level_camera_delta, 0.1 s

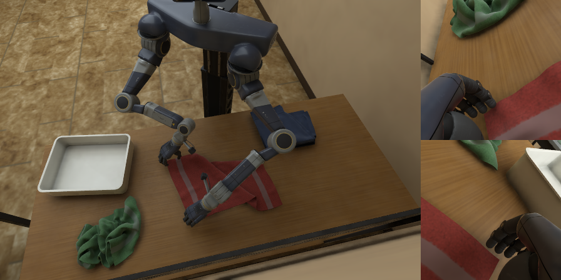R -210 1045 490, 0 100 0, -87 0 -50, 53, tips 15 13 125, 21 81 126, 4 81 126, -12 82 122, -28 84 109. L -80 1048 225, 0 100 1, 90 0 43, 52, tips 15 -13 125, 21 -80 126, 4 -81 125, -13 -82 122, -27 -84 109. Base. Camera 1079, -1 86 50, 100 1 0

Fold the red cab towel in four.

R500510503500500500501t500499500i500500500m500500500r500500500l500500500 L500509501500500500502t500501500i500500500m500500500r500500500 B500500500
